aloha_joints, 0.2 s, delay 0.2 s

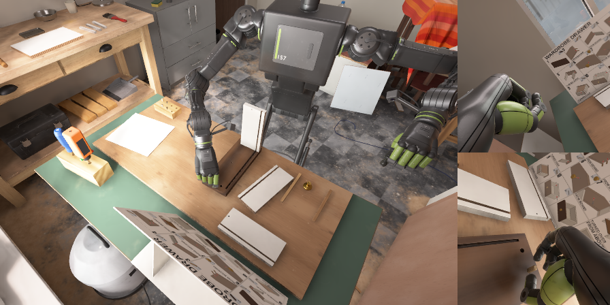R joints 42 28 -43 87 47 -60 -2, 571 -114 858, 6 4 -100, 79 61 7, 12, tips 17 27 106, 18 64 107, 6 44 68, -10 41 59, -22 39 54. L joints 37 90 -34 117 68 -28 26, 509 356 1105, 49 -13 -86, -83 23 -51, 0, tips 35 -65 102, 20 -42 64, 5 -40 64, -10 -38 59, -22 -38 55. Torso joints 446. Base. Camera 1025 149 1594, -61 -27 -74, -42 91 1
[0.654, 1.571, -0.596, 2.048, 1.180, -0.488, 0.450, 0.00, 0.035, -0.065, 0.102, 0.020, -0.042, 0.064, 0.005, -0.040, 0.064, -0.010, -0.038, 0.059, -0.022, -0.038, 0.055, 0.725, 0.491, -0.757, 1.513, 0.827, -1.052, -0.035, 0.13, 0.017, 0.027, 0.106, 0.018, 0.064, 0.107, 0.006, 0.044, 0.068, -0.010, 0.041, 0.059, -0.022, 0.039, 0.054, 0.446, 0.000, 0.000, 0.000]

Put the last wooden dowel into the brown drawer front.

[0.653, 1.571, -0.596, 2.049, 1.178, -0.488, 0.453, 0.00, 0.035, -0.065, 0.102, 0.021, -0.042, 0.064, 0.005, -0.040, 0.064, -0.010, -0.038, 0.059, -0.021, -0.037, 0.055, 0.740, 0.564, -0.716, 1.674, 0.844, -1.170, 0.055, 0.09, 0.017, 0.030, 0.106, 0.018, 0.064, 0.107, 0.006, 0.044, 0.073, -0.010, 0.040, 0.065, -0.021, 0.039, 0.060, 0.446, 0.000, 0.000, 0.000]
